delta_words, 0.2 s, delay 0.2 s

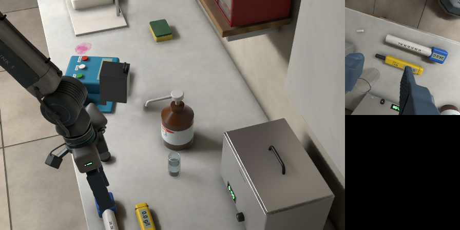R -171 938 703, 20 98 -9, -28 14 95, 60. Camera 1175, -1 71 70, 100 1 0

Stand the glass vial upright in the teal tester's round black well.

R right 38 down 47 away 81 tipaway 1 ccw 2 tipright 11
